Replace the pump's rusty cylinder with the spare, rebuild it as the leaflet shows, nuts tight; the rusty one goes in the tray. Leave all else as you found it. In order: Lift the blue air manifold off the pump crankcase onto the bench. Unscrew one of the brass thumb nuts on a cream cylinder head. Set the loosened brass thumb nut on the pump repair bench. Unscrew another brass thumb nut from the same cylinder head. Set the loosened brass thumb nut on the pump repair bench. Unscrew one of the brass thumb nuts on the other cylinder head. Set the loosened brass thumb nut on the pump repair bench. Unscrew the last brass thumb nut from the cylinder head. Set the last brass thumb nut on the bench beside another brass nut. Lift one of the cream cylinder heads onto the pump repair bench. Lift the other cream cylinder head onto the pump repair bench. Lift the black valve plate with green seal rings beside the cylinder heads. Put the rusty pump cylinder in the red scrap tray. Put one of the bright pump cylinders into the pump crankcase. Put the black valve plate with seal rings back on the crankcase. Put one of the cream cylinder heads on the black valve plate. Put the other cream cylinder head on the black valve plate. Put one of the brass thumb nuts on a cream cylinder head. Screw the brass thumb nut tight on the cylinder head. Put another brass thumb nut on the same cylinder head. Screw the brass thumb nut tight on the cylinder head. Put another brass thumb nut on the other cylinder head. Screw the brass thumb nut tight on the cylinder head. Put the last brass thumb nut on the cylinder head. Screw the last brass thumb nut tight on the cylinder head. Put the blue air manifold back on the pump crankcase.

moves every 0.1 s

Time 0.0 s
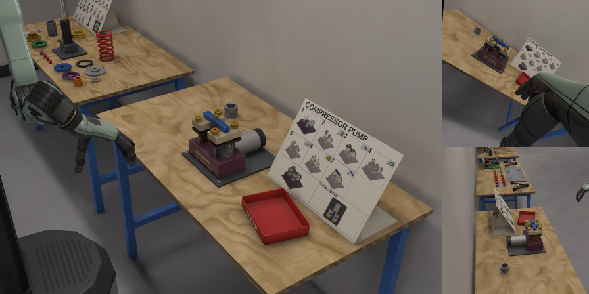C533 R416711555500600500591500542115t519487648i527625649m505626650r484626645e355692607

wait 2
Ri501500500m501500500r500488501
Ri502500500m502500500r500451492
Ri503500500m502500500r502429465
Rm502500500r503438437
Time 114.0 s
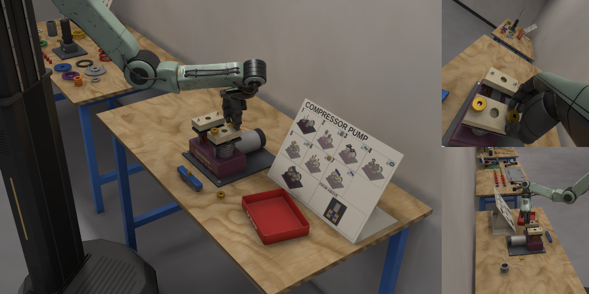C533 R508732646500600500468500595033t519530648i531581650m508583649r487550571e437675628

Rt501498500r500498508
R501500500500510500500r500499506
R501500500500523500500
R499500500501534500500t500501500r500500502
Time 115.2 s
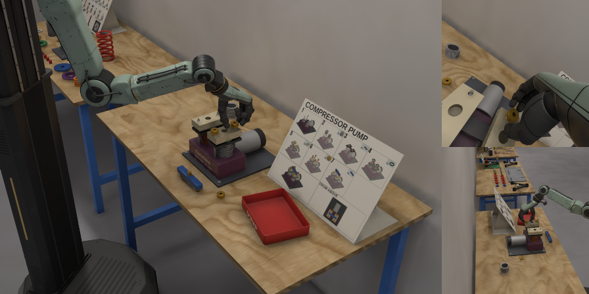C533 R508732646499600501590500544034t519529649i531582650m508583649r487549579e401693632

R500500500499532499500
R500500500499531499500
R500500500499531500500
R500501500500531500500
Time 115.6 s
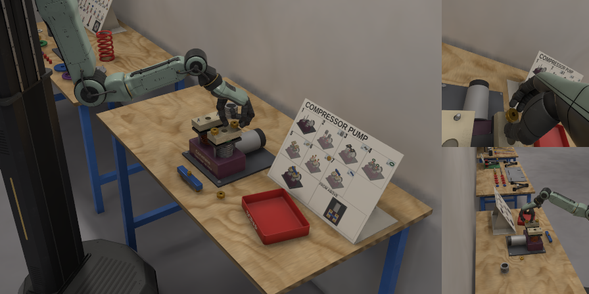C533 R508732646500600501600500497034t519529649i531582650m508583649r487549579e394694635

R500500500499531499500
R500500500499531500500
R501500501499531500500
R500500501499532500500
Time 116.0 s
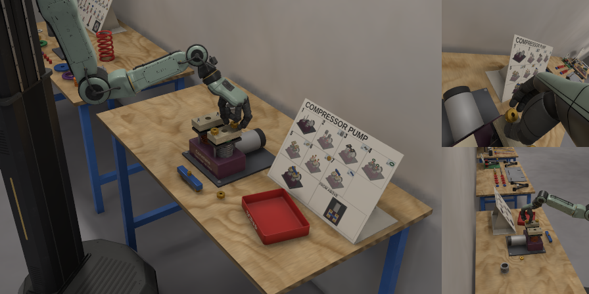C533 R508732646500600500587500452034t519529649i531582650m508583649r487549579e396694638

R500500501500534501500
R501500500500536501500
R501500500499539501500
R500500501499540501500
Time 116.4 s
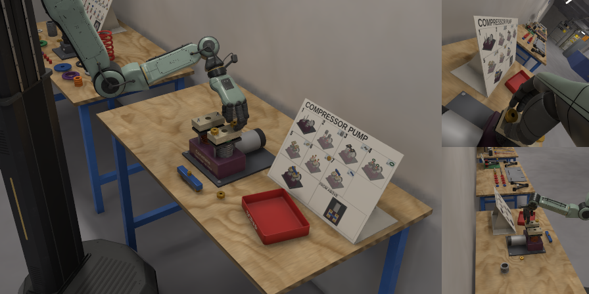C533 R508732645501600501547500412034t519529649i531582650m508583649r487549579e406691644

R500500501499538501500t500504500i500497500m500497500
R500500500500534501500t500507500i500493500m500493500
R500499500500524501500t500510500i500490500m500490500
R500499500500511502500t500502500i499500500m500499500
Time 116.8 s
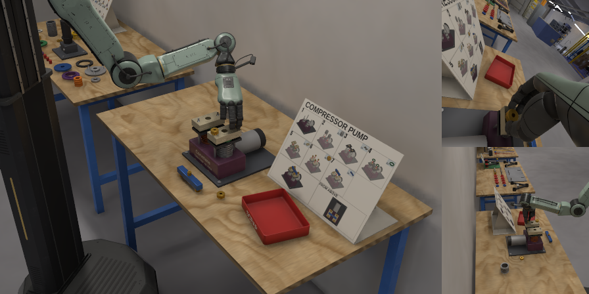C533 R508732646501600500506500400022t519534649i531575650m508575650r487549579e419685649

R500499500500494501500t501507498i499500499m500500499r500500498
R500500499500478501500t502514496i499497498m499498498r500500496
R499500499500467500500t503517495i499493498m499494498
R499500498500461500500r500500496
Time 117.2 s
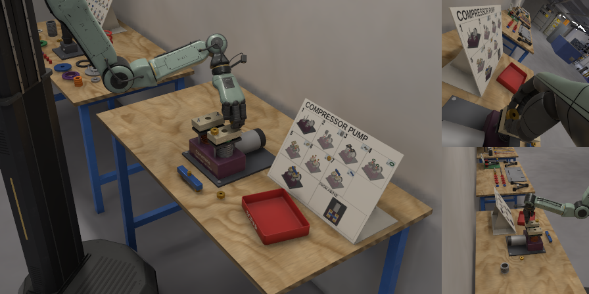C533 R508732646500600500541500409019t521537648i530576649m508575648r487549576e413688647

R499500498500460500500t500517495i499492498m500494498r500500497
R500499498500461499500r500500497
R500500498500463499500r500501497
R500500498500465499500r500501497
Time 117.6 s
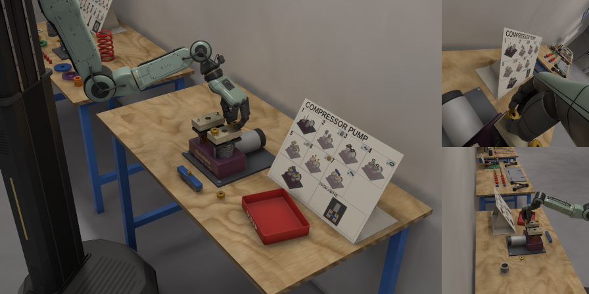C533 R508732646500600500584500446018t521537648i530575649m508574648r487549572e399693640

R500499499501467499500t499517495r500501497
R500499499501468500500t498517495r500501497
R500500499500468500500
R500500499500469499500
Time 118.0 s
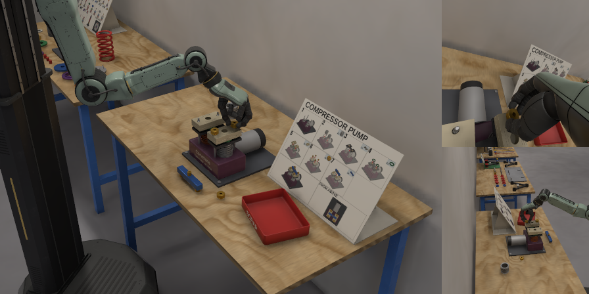C533 R508732646500600499600500492018t520538648i530576649m508575648r487550568e394694636

R500499499501469499500t499516495r500501499
R500499499501469500500
R501500499500469500500
R500500499500469500500
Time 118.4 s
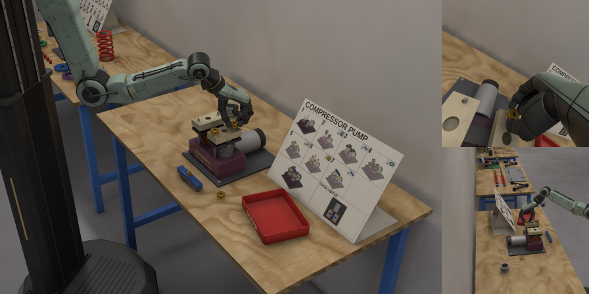C533 R508732646500600499593500537018t520538648i530576649m508575648r487551568e397694634

R500499499501468500500
R501500500501466500500
R501500500500464500500
R500499500500462501500
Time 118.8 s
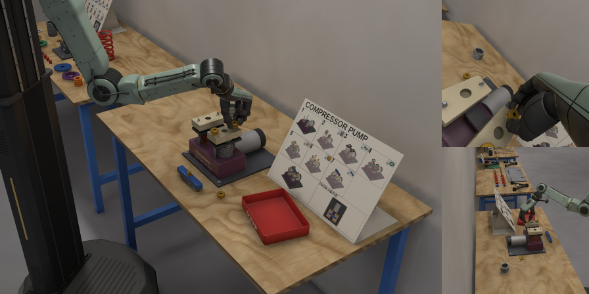C533 R508732646501600499562500579018t519538648i530576649m508575649r487551568e407691631

R500500500500460501500
R500500500500457501500
R500499500501456501500
R500499500501458501500
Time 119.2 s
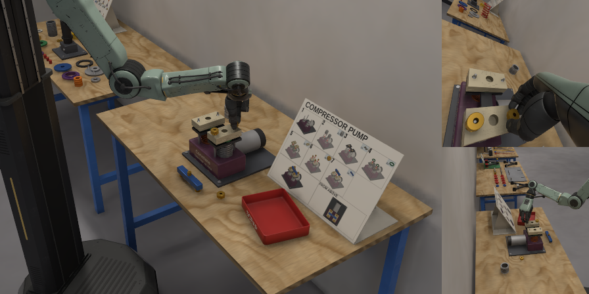C533 R508732645501600500501500600018t519538648i530575649m508575649r487551568e425683627

R500499501500463501500
R499499501500474501500t500508498i500496499m500496499
R499499501500487500500t500501500i500501500m500501500
R499499501499502500500t501500500
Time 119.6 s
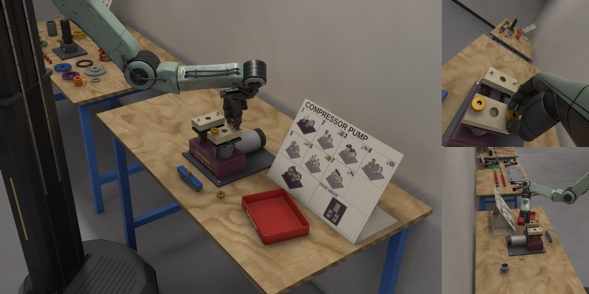C533 R508732646500600500469500595020t518536648i531576649m508576649r487551568e437676627

R499500500499519500500t500500499
R499500500500533500500t500500499i500501500m500501500
R499500500500542500500i500502500m500502500
R500500500500545499500t501497500i500505500m500505500
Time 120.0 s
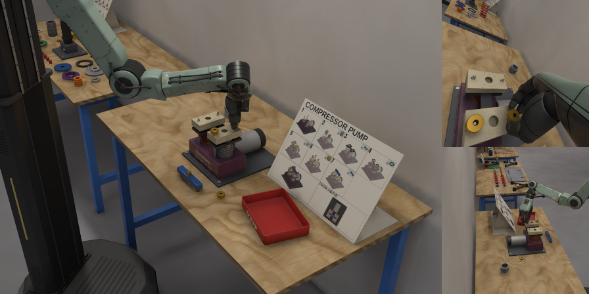C533 R508732646499600500519501598024t518535648i531578649m508578649r487551568e425683627

R500500500500544499500i500504500
R500500500500542499500i500502500
R500499500500541499500t501497500i500501500r500498505
R500499500500539499500t501497501m500500501r500497508
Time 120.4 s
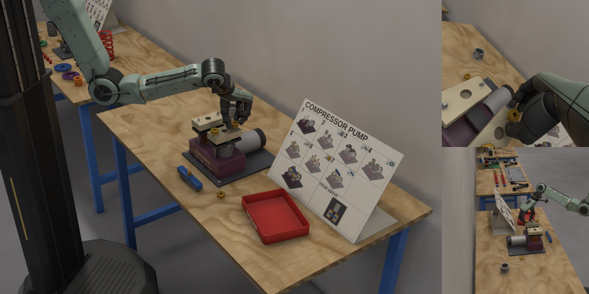C533 R508732646499600500573501569031t519532648i531581649m508582649r487550570e408691630

R500499500500537498500i500501501m500501501r500498509
R500499500500534498500i500501501r500499507
R500498500500533499500
R501498500500533499500
